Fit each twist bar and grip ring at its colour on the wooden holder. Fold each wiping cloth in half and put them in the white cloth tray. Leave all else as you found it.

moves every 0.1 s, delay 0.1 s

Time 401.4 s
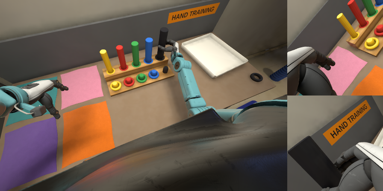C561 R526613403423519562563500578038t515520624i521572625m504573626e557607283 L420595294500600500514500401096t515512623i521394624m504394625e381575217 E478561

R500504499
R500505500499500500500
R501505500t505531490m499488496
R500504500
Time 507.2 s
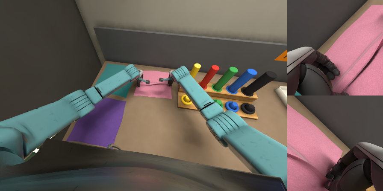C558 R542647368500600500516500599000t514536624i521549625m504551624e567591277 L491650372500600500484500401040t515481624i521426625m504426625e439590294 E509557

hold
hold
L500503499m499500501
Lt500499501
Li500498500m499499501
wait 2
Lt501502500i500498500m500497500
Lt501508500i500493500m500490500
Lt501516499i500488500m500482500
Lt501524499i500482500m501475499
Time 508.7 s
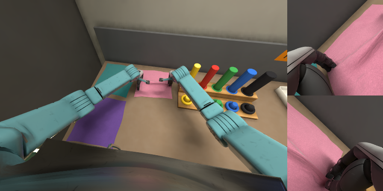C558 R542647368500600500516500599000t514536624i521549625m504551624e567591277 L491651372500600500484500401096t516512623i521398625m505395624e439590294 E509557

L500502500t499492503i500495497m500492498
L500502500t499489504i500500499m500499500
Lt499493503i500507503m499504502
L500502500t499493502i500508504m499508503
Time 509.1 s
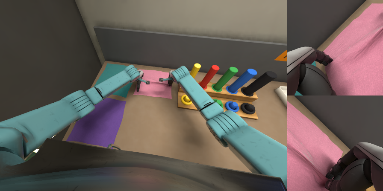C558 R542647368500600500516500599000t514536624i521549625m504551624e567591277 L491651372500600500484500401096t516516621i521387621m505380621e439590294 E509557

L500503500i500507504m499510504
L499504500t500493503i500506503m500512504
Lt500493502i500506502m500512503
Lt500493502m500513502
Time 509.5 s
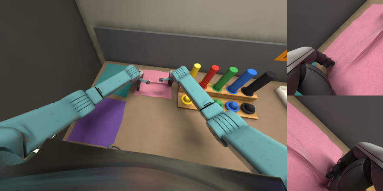C558 R542647368500600500516500599000t514536624i521549625m504551624e567591277 L491651373500600501484501401096t515513623i521394624m504385623e439590294 E509557

L499505498m500513502
Lt500494502i501503501m500512502
Lm500511502
L499505498m500511502
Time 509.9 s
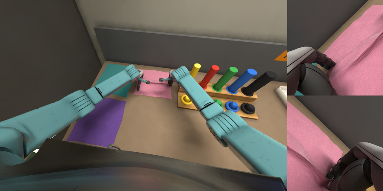C558 R542647368500600500516500599000t514536624i521549625m504551624e567591277 L491651373500600501484501401096t515511623i521397625m504392624e439590294 E509557

Li500501500m500511502
L499505498
Rt502507498 Li500499500m500510502
Lt501496501i500498500
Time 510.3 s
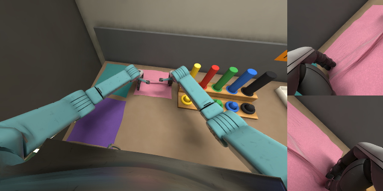C558 R542647368500600500516500599000t514536624i521549625m504551624e567591277 L491651373500600501484501401096t515510624i522399625m504395625e439590294 E509557

L498505498i500498500
Lt501497501m500510501
hold
L499505498
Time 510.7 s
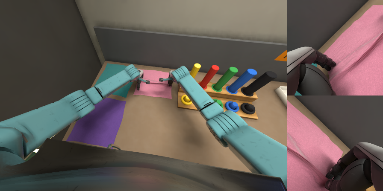C558 R542647368500600500516500599000t514536624i521549625m504551624e567591277 L491651373500600501484501401096t515509624i522397625m504396626e439590294 E509557

Lt500498500
Lt500499500
Lm500507501
L499503498
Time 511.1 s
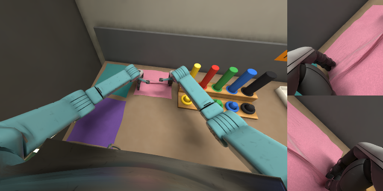C558 R542647368500600500516500599000t514536624i521549625m504551624e567591277 L491651373500600501484501401096t515509624i522396625m504397626e439590294 E509557

L499500498
L500497500498499501500m500506501
L501495503t500501500m500504500
L503495507t500502500m500501500
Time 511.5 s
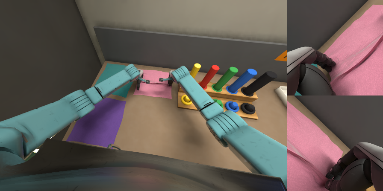C558 R542647368500600500516500599000t514536624i521549625m504551624e567591277 L491650372500600500484500401094t515508624i522396625m504401626e439590294 E509557

L503498509499500500500m500494499
L503499507t500501500m500493499
L502500505m500493499
Lm500495499
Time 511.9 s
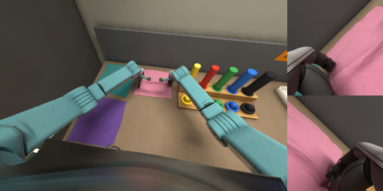C558 R542647368500600500516500599000t514536624i521549625m504551624e567591277 L492649375499600499485499401096t515510624i522396625m504400626e442587297 E509557

hold
Lm500497500
hold
Lt500495501i499504501m500504501
Lt500490500i499510500m500510500
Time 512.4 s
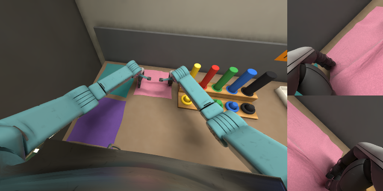C558 R542647368500600500516500599000t514536624i521549625m504551624e567591277 L492649376499600499485499401096t515510624i522396625m504394625e443587297 E509557

Lt500487500i500513500m500512500
Lt500489500i500511500m500511500
Lt499488500i500510500m500512500
Lt499488500i500512500m500512500
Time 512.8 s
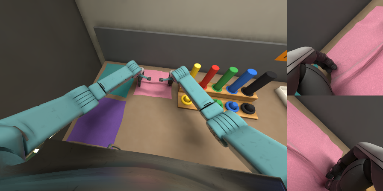C558 R542647368500600500516500599000t514536624i521549625m504551624e567591277 L492649376499600499485499401075t516497624i521409625m504406625e443587297 E509557

Lt500490500i500510500m500512500
Lt500497500i500502500m500501500
Lt501487498i500508499m500504499
Lt500499500i500501500m500503500
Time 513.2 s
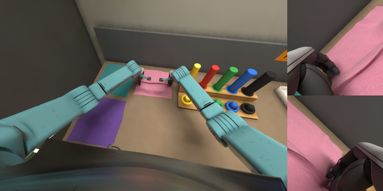C558 R542647368500600500516500599000t514536624i521549625m504551624e567591277 L492649376499600499485499401051t515486624i521420626m504418625e443587297 E509557

Lt501491499i500508499m500506499
Lt500505500i500498500m500502500
Lt500504500
hold
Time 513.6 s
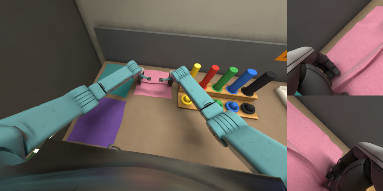C558 R542647368500600500516500599000t514536624i521549625m504551624e567591277 L492649376499600499485499401041t516480624i521426625m504422625e443587297 E509557

hold
hold
L504501500501500500500
L506502500
L505501499501501499500
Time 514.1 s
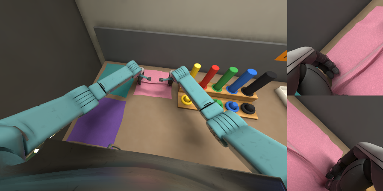C558 R542647368500600500516500599000t514536624i521549625m504551624e567591277 L492649376499600499485499401048t515485624i521422625m504422625e443587297 E509557

L502500500
L500501500500500500500
hold
hold
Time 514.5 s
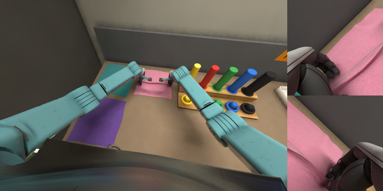C558 R542647368500600500516500599000t514536624i521549625m504551624e567591277 L494649376500600500484500401048t515485624i521422625m504422625e444587297 E509557

hold
hold
L500501500
L500502500
L500503500
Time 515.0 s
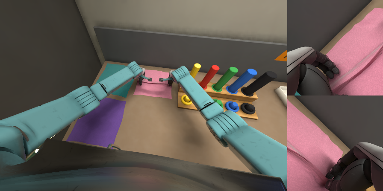C558 R542647368500600500516500599000t514536624i521549625m504551624e567591277 L494650376500600500484500401048t515485624i521422625m504422625e444587297 E509557

hold
L500502500
L500502500
L500502500
Lm500500501
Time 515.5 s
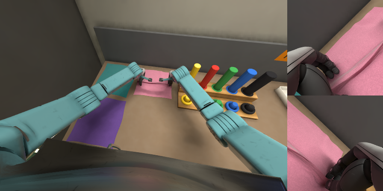C558 R542647368500600500516500599000t514536624i521549625m504551624e567591277 L494650376500600500484500401048t515485624i521422625m504422625e445587297 E509557

hold
Lt500500501i500499501
L500503499
Lt500497500i500502500m500502500
L500502499t500495500i500506500m500505500
Lt500495500
Lt500495500i500505500
Lt500495500i500506500m500505500
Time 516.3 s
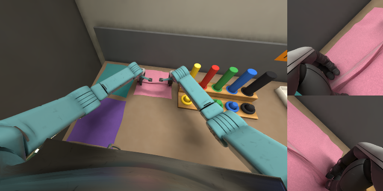C558 R542647368500600500516500599000t514536624i521549625m504551624e567591277 L494650376500600500484500401041t515482625i521426626m504426625e445587297 E509557

Lt500495500i500507500m500505500
Lt500495500i500507500m500505500
Lt500495500i500503499m500505500
Lt500495500m500505500
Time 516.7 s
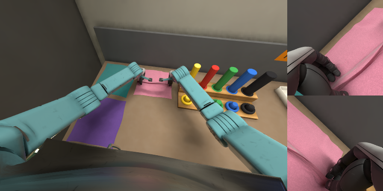C558 R542647368500600500516500599000t514536624i521549625m504551624e567591277 L494650376500600501484501401032t515477625i521429626m504431625e445587297 E509557

Lt500495500m500505500
Lt500494500m500505500
Lt500494500m500505500
Lt500493499m500505500
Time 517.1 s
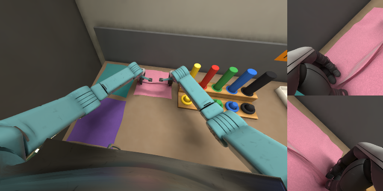C558 R542647368500600500516500599000t514536624i521549625m504551624e567591277 L494650376500600500484500401025t515474625i521430625m504437625e445587297 E509557

L499502501t500498499m500505500
Lm500505500
Lm500505500
L499501500m500506500
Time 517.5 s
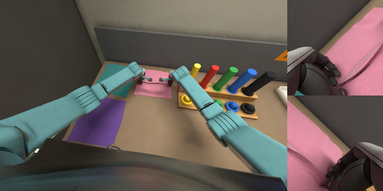C558 R542647368500600500516500599000t514536624i521549625m504551624e567591277 L494650376500600500484500401021t515472625i521430625m504442626e445587297 E509557

Lm500506500
L499502499m500506499
Lm500507499
Lm500506499
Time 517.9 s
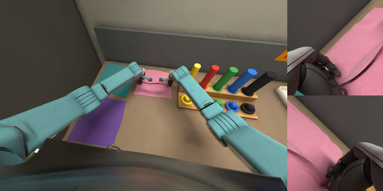C558 R542647368500600500516500599000t514536624i521549625m504551624e567591277 L494650376500600500484500401017t515471624i521430625m504448626e445587297 E509557

Lt500497499i500501500m500501499
Lt501492498i500505499m500501498
Lt500495500i500504500m500503500
Li500504500
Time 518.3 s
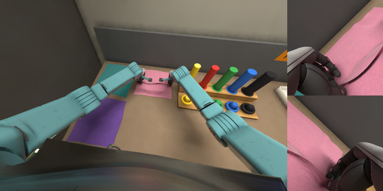C558 R542647368500600500516500599000t514536624i521549625m504551624e567591277 L494650376500600500484500401011t515467623i521431625m504451624e445587297 E509557

Lt500499501i500504500
Lt500497501i500504500m500501500
L499503499t500496500i500504500
Lt500495500i500504500
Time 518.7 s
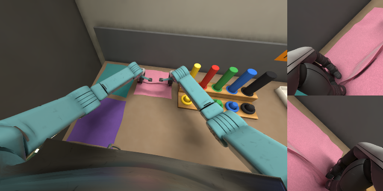C558 R542647368500600500516500599000t514536624i521549625m504551624e567591277 L494650376500600500484500401006t515465625i521436625m504452626e445587297 E509557

L499502499t500494499i500504500
Lt500494499i500504500
Lt500493499i500504500
Lt500498499i500505500
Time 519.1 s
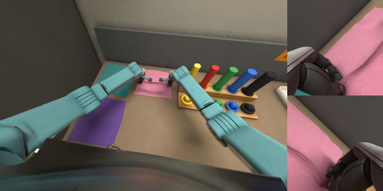C558 R542647368500600500516500599000t514536624i521549625m504551624e567591277 L494650376500600500484500401001t515463625i521441625m504452626e445587297 E509557

Li500505500
Li500505500
L499502500i500505500
Lt499499500i500505500
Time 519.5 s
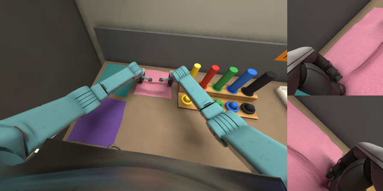C558 R542647368500600500516500599000t514536624i521549625m504551624e567591277 L494650376500600500484500401000t516463625i521446626m504452626e445587297 E509557

Li500506499
Lt500497499i500502499m500502499
Lt500492498i500504498m500504499
Lt501488496i499506497m501505498
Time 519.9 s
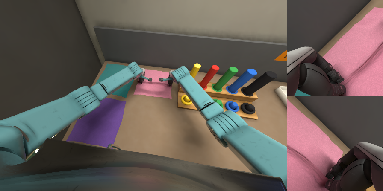C558 R542647368500600500516500599000t514536624i521549625m504551624e567591277 L494650376500600500484500401000t515464625i521450625m504452626e445587297 E509557

Lt501487496
Li499506498
hold
hold
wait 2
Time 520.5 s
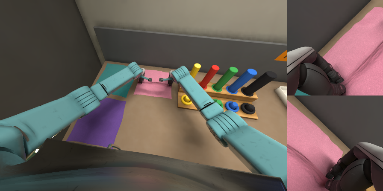C558 R542647368500600500516500599000t514536624i521549625m504551624e567591277 L494650376500600500484500401000t516464625i521451625m505453626e445587297 E509557

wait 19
R500498500 L500499499
R500496500 L500496499
R500494500 L500492500
R500492499 L500489499
R500491499 L499488499
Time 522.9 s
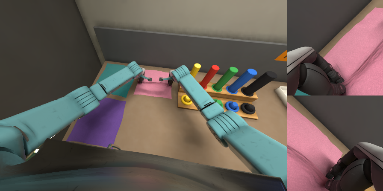C558 R542645368500600500516500599000t514536624i521549625m504551624e568591277 L494649376500600500484500401000t515464625i521451625m505453626e444587296 E509557

R500492499 L499488499
R500492500 L499488500
R500492500 L500488499
R500492500 L500490499
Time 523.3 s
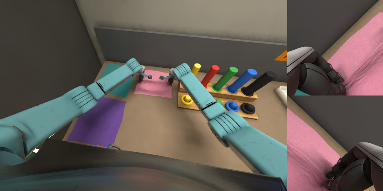C558 R542642368500600500516500599000t514536624i521549625m504551624e569591277 L494644375500600500484500401000t515464625i521451625m505453626e441587297 E509557

R500494499 L500491499
R500495500 L499493500
R500497500 L499495500
R500498500 L500497500
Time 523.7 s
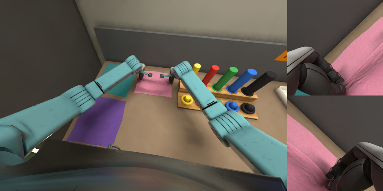C558 R542639367500600500516500599000t514536624i521549625m504551624e569591277 L494640375500600500484500401000t515464625i521451625m505453626e440587297 E509557

L500499500
hold
hold
hold
R500494499 L500494500
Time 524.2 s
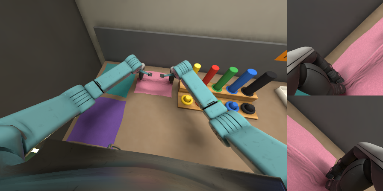C558 R542638367500600500516500599000t514536624i521549625m504551624e569591277 L493639375500600500484500401000t515464625i521451625m505453626e440587297 E509557

R500487499 L500486499
R500480499 L500479499
R500475498 L499475499
R500473498 L499472498
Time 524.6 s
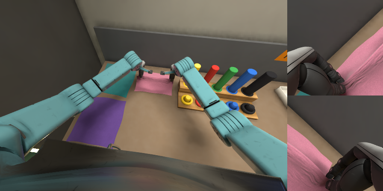C558 R542632367500600500516500599000t514536624i521549625m504551624e570591277 L493632375500600500484500401000t515464625i521451625m505453626e438586298 E509557

R499473497 L499472496500500500500
R499473495501500499500 L499473495501500500500
R499473493 L499473493e491495503
R499474491502499499500e513496501 L498474491502499499500e490496502
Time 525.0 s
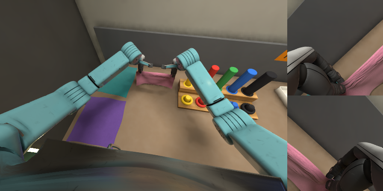C558 R542622366500600501516499599000t514536624i521549625m504551624e572589278 L493622373500600501484501401000t515464625i521450625m505453626e436584299 E509557

R498476489503499500500e518494501 L498476488503499499500
R498478485503499500500e515497497 L498478484503500500500
R498480482503500499500e510502494 L498480481503500500500
R497484478503500499500 L497484478503499499500
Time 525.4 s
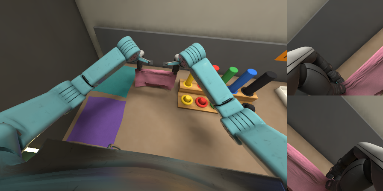C558 R541610360501600506515494599000t514536624i521549625m504551624e578588278 L492610367501600506485506401000t515464625i521451625m505453626e431584299 E509557

R496489476502499500500 L496489475503499499500
R497492474502499500500 L496492474502500500500
R497495473502500499500 L496495474502500500500
R496496474502500499500 L497496473502500500500
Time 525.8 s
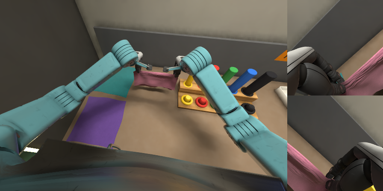C558 R540606351501600510514490599000t514536624i521549625m504551624e581591273 L491606358502599510486510402000t515464625i521451625m505453626e427586296 E509557

R496496474502500500500 L496496472502499500500
R496496473502500500500 L496496472502499500500
R496496473502499499500 L496496473502500500500
R497496474502499499500 L496496473502500500500e491504493
